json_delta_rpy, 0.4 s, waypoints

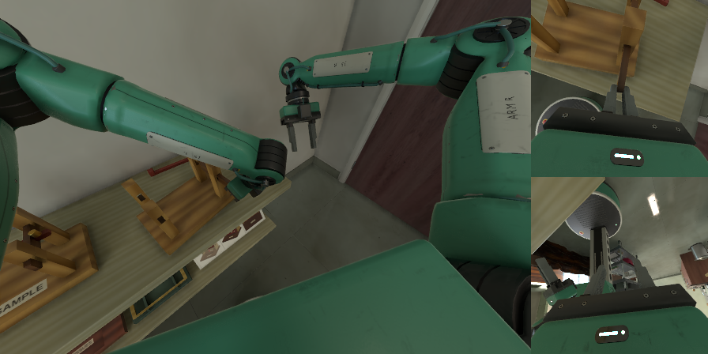R 512 -267 205, -64 2 -77, -4 -100 0, 52. L 465 -41 132, 45 31 -84, 57 -82 0, 11. Base. Camera 131 -25 547, 64 -20 -74, -30 -96 0

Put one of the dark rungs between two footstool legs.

{"right": {"position": {"x": -0.1, "y": -0.4, "z": 0.0}}, "left": {"position": {"x": 29.2, "y": 18.7, "z": 0.1}, "rotation": {"roll": 0.0, "pitch": -0.1, "yaw": 0.0}, "grip": 0.00}}
